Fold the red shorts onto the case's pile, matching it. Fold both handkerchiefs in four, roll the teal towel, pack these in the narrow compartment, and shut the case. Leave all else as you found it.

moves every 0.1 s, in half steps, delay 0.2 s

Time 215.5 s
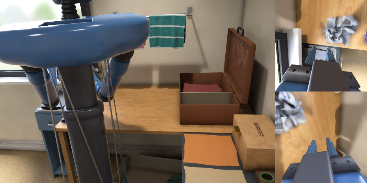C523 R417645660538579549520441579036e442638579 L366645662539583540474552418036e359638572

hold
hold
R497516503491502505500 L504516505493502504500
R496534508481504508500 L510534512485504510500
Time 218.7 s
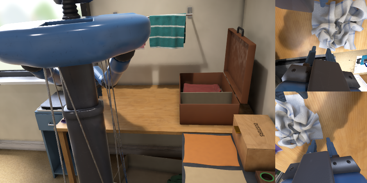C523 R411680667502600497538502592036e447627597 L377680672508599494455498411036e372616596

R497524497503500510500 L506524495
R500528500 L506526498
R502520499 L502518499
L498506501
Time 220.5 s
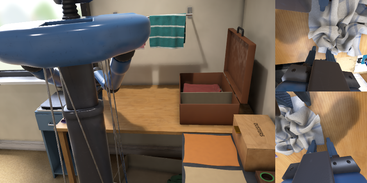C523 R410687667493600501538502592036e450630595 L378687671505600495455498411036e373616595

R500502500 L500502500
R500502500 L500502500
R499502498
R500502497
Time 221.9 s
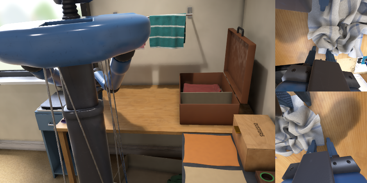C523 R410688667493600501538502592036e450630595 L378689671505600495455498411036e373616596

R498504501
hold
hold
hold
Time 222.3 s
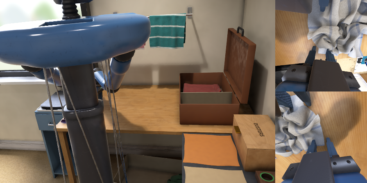C523 R410689667493600501538502592036e450630595 L378689671505600495455498411036e373615596

R500504500
hold
R500506500 L500506500
hold
L500504500
hold
L500506500
R500508500
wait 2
R500506500500500500495 L500506500500498500495
hold
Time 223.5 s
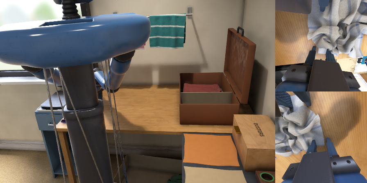C523 R410689667493600501538502592036e450630595 L378689671505600495455498411036e373615596

R500508500
hold
L500504500
hold
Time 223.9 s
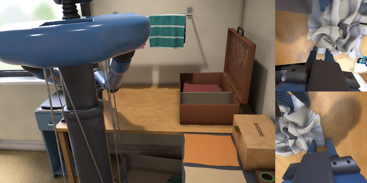C523 R410689667493600501538502592031e450630595 L378689671505600495456498410031e373616596

R500506500500500500495 L500506500502502499495
hold
L500506500499500498500
hold
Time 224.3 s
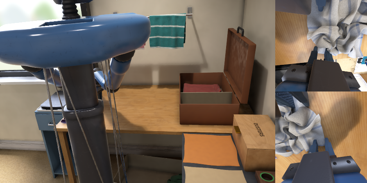C523 R410689667493600501538502592026e450630595 L378689671505600496455499411026e373617595

R501508502
hold
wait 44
R500508500502500499494 L500504500500500500495
hold
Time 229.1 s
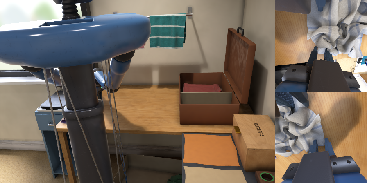C523 R410689667492600501538502592026e450630595 L378689671505600495455498411026e373616596

L501506502
hold
R501506502
hold
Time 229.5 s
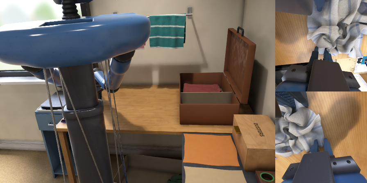C523 R410689667493600501538502592020e449630595 L378689671505600495455498411021e373616596

R501506502500500500495 L500506500500500500494
hold
hold
hold
R500506500500500500492 L500506500500500500492
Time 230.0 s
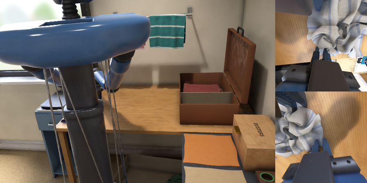C523 R410689667493600501538502592015e449630595 L378689671505600495455498411015e373616596

R500506500500500500492 L500506500500500500492
R501506502500500500495 L500508500500500497495
hold
hold
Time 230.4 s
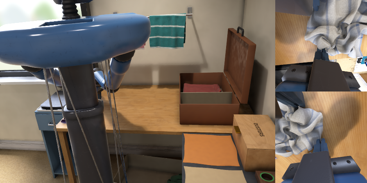C523 R410689667493600501538502592005e449630595 L378689671506600496455499411002e373616595

hold
L502508499
hold
L500506500
hold
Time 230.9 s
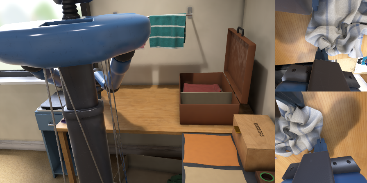C523 R410689667493600501538502592002e449630595 L378689671506600496455499411002e373616595

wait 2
R500504500 L502504499
R500494500e502490499 L502496499e500488500
R502480499e502474499 L500480500e501472502
R500464500e500462500 L500462500e501460502
R502452499e500458500 L500452497e502460499
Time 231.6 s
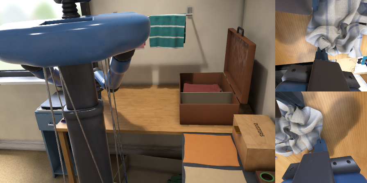C523 R410687667493600501538502592002e450628595 L378687672506600495455499411002e373613595

R502444499e500456500 L500446497e500460497
R502450499e500458500 L499450498e502458499
R500456500e500458500 L500456500e501456502
R500460500e500458500 L500460500e501456502
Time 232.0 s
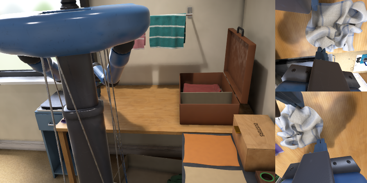C523 R410675667493600501538502592002e450618595 L378676671506600496455499411002e373605595

R500458500e500458500 L500456500e501458502
R499458498e500458500 L500456500e501458502
R499458498e500458500 L502460499e501458502
R500458500e500458500 L502460499e501458502
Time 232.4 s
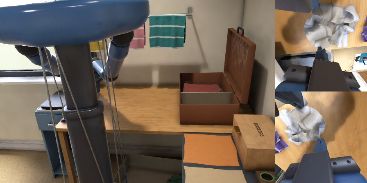C523 R410665667493600501538502592002e450609595 L378665671506600495455499411002e373595595

R500458500e500458500 L500458500e500458500
R500460500e500458500 L500458500e500458500
R500460500e500458500 L500460500e500458500
R500466500e500460500 L499466498e501456502
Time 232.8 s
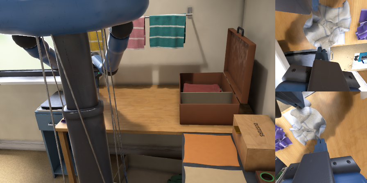C523 R410657667493600501538502592002e450599595 L378657671506600496455499411002e373586595

R502478499e500466500 L499478498e500462503
R502490499 L500490500
R500498500
hold
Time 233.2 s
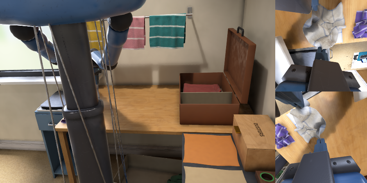C523 R410652667493600501538502592002e450592595 L378652671506600496455499411002e373578595

hold
hold
hold
R522486492504498499500 L512486493504496499500
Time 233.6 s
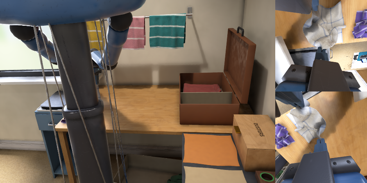C523 R410652667493600501538502592002e450593595 L378652671506600495455499411002e373579595

R544474484509494498500 L525474487509492498500
R554470481512492498500 L532470482512490498500
R554468481512492495500 L534468482512490498500
R553470482510492497500 L533468483510492497500
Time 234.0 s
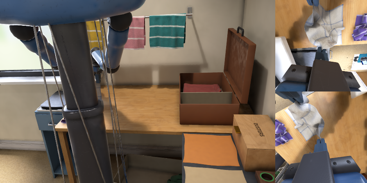C523 R417648665494600507535496594002e454599589 L382648669507600502460504408002e374587588

R551470483510492497500 L528470484509492495500
R550472485510492497500 L528472484510490497500
R550472485510494497500 L530472486510490497500
R551470483510494497500 L528470484510490497500
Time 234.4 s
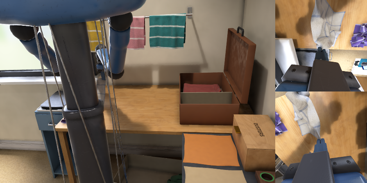C523 R429641661495599515529487595002e460605581 L389641666509599510467513407002e377594581

R554468484512492495500 L531468484512492495500
R553470482512492495500 L531470484512492495500
R551470483510492497500 L528470484510490497500
R550470485510492497500 L527470485510490497500
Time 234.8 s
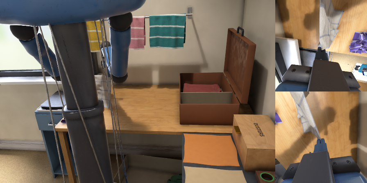C523 R440634658496597523523478595002e466609574 L396635662511597520473522406002e379599575

R553470485510494497500 L527470485510490497500
R554470484512494495500 L527470485510490497500
R556470482512494495500 L525470487512490498500
R558472483511494494500 L523468486512490498500
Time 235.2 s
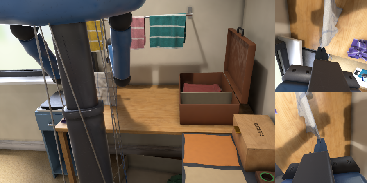C523 R451628654496595531517470594002e470612569 L403628659512595528481530406002e381602570

R551470483510492497500 L528468484510492497500
R550470485510492497500 L530470486510492497500
R547472484510494497500 L527472485509490498500
R529482491506496498500 L518482490506494498500
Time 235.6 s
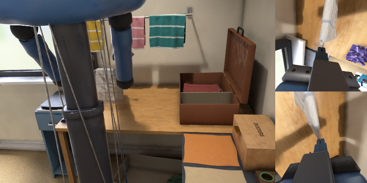C523 R463621651496592538511462592002e474614564 L409621656511592537488538408002e384604566

hold
hold
hold
hold
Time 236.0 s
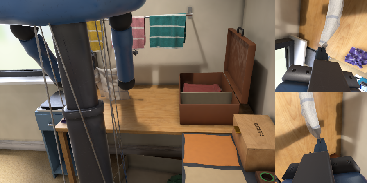C523 R467619650497591541509460591002e475614563 L411619655511591539491540409002e384605565

hold
hold
hold
hold
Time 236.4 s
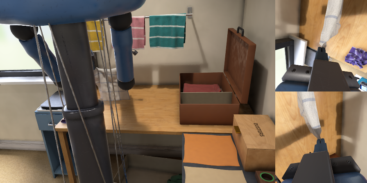C523 R467619650497591541509460591002e475614563 L411619655511591539491540409002e384605565

hold
hold
hold
hold
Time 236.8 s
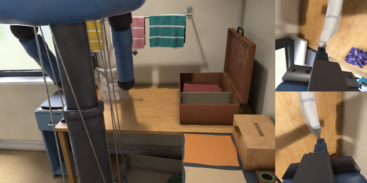C523 R467619650497591541509460591002e475614563 L411619655511591539491540409002e384605565

hold
hold
hold
hold
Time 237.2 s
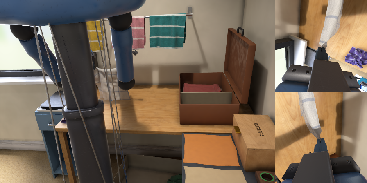C523 R467619650497591541509460591002e475614563 L411619655511591539491540409002e384605565

hold
hold
hold
hold
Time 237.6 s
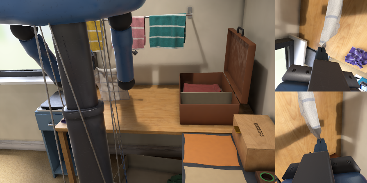C523 R467619650497591541509460591002e475614563 L411619655511591539491540409002e384605565

hold
hold
hold
hold
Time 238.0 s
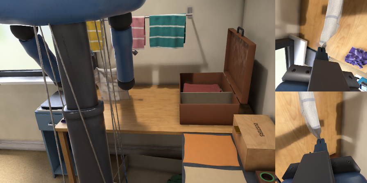C523 R467619650497591541509460591002e475614563 L411619655511591539491540409002e384605565

hold
hold
hold
hold
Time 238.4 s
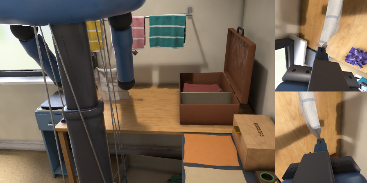C523 R467619650497591541509460591002e475614563 L411619655511591539491540409002e384605565

hold
hold
hold
hold
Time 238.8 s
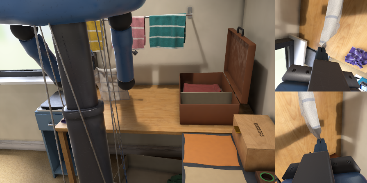C523 R467619650497591541509460591002e475614563 L411619655511591539491540409002e384605565

hold
R513502500502500499500 L508502501
R527506501 L518506503
R535508502 L522508505
R534508500 L521508503
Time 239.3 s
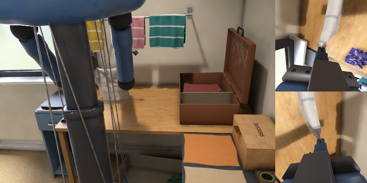C523 R470620650497591541509459591002e476614562 L413620655511591539491540409002e385604565

R530510499 L518510500
R525514495 L515514496
R515518487 L508520488
R507524481 L505524481
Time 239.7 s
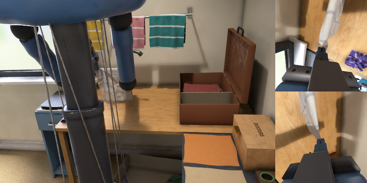C523 R477623649497591541509459591002e477615560 L417623655511591539491540409002e387604565

R502528475 L500528474
R499530470 L496532470
R498532466 L496530467
R498532466 L495530465
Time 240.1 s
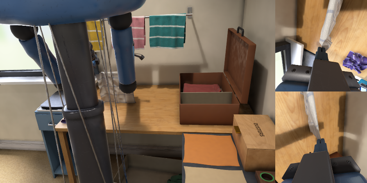C523 R477629644497591541509459591002e478616552 L417629650511591539491540409002e385608559

R498530466497500500500 L495532465498500501500
R496530464 L496532464
R496532464 L495530463497498500500
R498530463497500500500 L495530463497498500500
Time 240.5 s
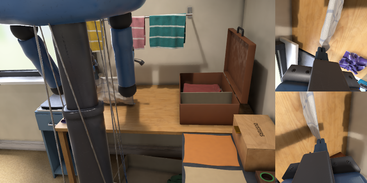C523 R476635637497592540509460591002e477617542 L417636643511592539491540409002e383611551

R497528461 L496530464497500500500
R496530464497500500500 L495528465498500501500
R498530466497500500500 L495528465497500503500
R497528468497500500500 L496528467496500501500
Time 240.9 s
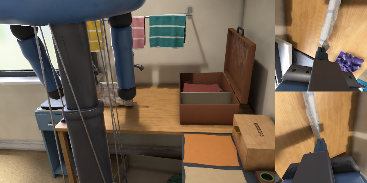C523 R476642629497592538509462592002e477617532 L416642635510592537491538408002e380614543

R497526468497500500500 L497528468
R496526467496500501500 L497526468497500500500
R496526467 L494526468496500501500
R497526468497500500500 L494526468496500501500
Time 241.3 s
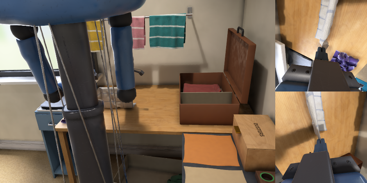C523 R475648622497593536509464593002e477616524 L415648628510593535491536407002e378615537

R497526468494500499500 L497526468497500500500
R497526468 L496528467496500501500
R497526468497500500500 L496526470496500501500
R499526467496500501500 L496526470496500501500
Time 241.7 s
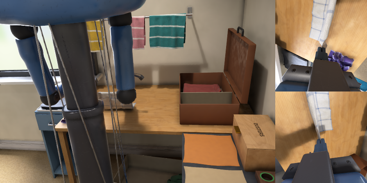C523 R474654615496594533509467594002e478614517 L415655620510594532491533406002e376616531

R499526467496500501500 L496526467494500499500
R498528466494500499500 L495526465494498499500
R498528466494500499500 L496526467496498501500
R496526467494500499500 L496526467494500502500
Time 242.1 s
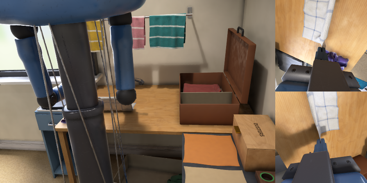C523 R474660607496595530509470595002e478612510 L414660613510595528491529405002e373617526

R496524464493500501500 L495524465493500501500
R498522463 L495524463494500499500
R497520461496500501500 L497520461496500501500
R497520459494500499500 L495518457496500501500
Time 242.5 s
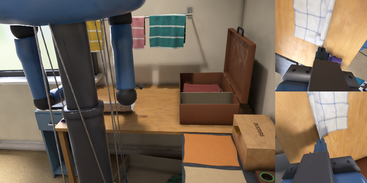C523 R473666600496596526510474596002e479610504 L413666606509597524491525404002e371617521

R495518457494500499500 L494518455494500499500
R495516457496500501500 L494516458494500499500
R498508473 L497510474
hold
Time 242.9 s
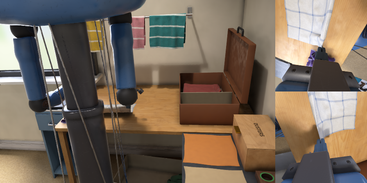C523 R472670590495597523510478597002e480607498 L412670596509597521491522403002e367617515

hold
hold
hold
R500500500
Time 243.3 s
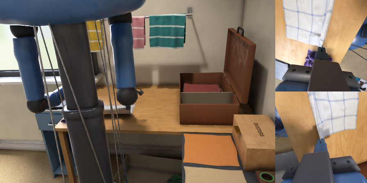C523 R472670589495597522510478597002e480607497 L412670595509597520490521403002e367617514

hold
hold
R502492512 L502492512
R504486523 L501484523501500502500
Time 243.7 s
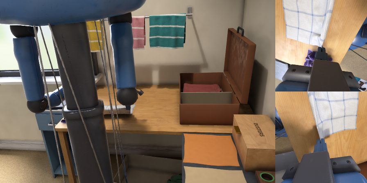C523 R472670589495597522510478597002e480607497 L412670595509597520490521403002e367617514

R503484529502498499500 L502482527503500500500
R503484529 L503484529
R503482529502500499500 L503484529503500500500
R503484529502500499500 L503484529
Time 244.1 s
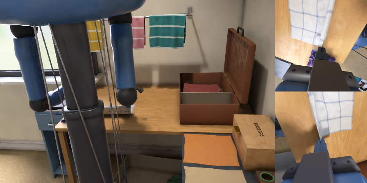C523 R472667595495597523509477597002e479609502 L413667601509597522490523403002e369617518

R504488530 L503488529503498500500
R504492530503500500500 L503490532503498500500
R504492533504500499500 L503492532503500500500
R504492533 L504494533503500500500
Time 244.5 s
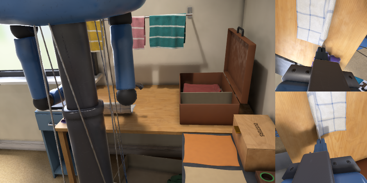C523 R473664602495597525509475597002e478611507 L413664608509597524491525404002e372617523

R504496533503500500500 L502496534503500500500
R504500536504500499500 L502498534504500499500
R504504536 L504502536
R505506535503500500500 L504506536503500500500
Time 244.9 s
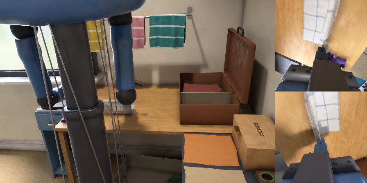C523 R474664609496596527509473596002e478613514 L414664615509596526491527404002e374617528

R507510536503500500500 L504510536503500500500
R505514537504500499500 L505514537504500499500
R505514535 L505516535
R506516532 L504514533503498500500
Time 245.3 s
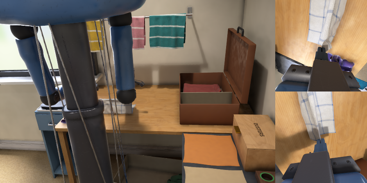C523 R474666617496596529509471595002e477615520 L415666623510596528490529405002e377616534

R506516532504500499500 L504516530503498500500
R506518529 L503518529504500499500
R505518527 L503518526
R505518525502500499500 L503518526503500500500
